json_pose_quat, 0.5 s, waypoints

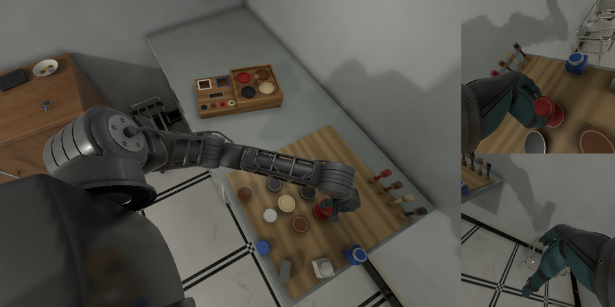R 367 -465 928, 0 0 -100, 100 0 0, 96, tips 15 -12 123, 21 106 124, 4 106 125, -13 107 122. L 535 87 826, -13 4 -99, -93 34 13, 43, tips 15 -17 124, 24 -76 125, 6 -75 125, -10 -43 56. Base. Head 72 64. Camera 179 59 1500, 14 42 -90, 95 -31 0
{"right": {"position": [0.367, -0.465, 0.928], "rotation": [0.000, -0.707, -0.707, 0.000], "gripper": 0.096, "thumb": [0.015, -0.012, 0.123], "index": [0.021, 0.106, 0.124], "middle": [0.004, 0.106, 0.125], "ring": [-0.013, 0.107, 0.122]}, "left": {"position": [0.535, 0.087, 0.826], "rotation": [0.039, 0.573, -0.817, -0.053], "gripper": 0.043, "thumb": [0.015, -0.017, 0.124], "index": [0.024, -0.076, 0.125], "middle": [0.006, -0.075, 0.125], "ring": [-0.010, -0.043, 0.056]}, "base": [0.000, 0.000, 0.000], "head": [1.255, 1.117]}

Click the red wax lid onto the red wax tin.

{"left": {"position": [0.521, 0.084, 0.815], "rotation": [0.058, 0.571, -0.818, -0.035], "gripper": 0.028, "thumb": [0.017, -0.040, 0.119], "index": [0.023, -0.066, 0.124], "middle": [0.005, -0.065, 0.123], "ring": [-0.010, -0.043, 0.055]}, "head": [1.253, 1.117]}
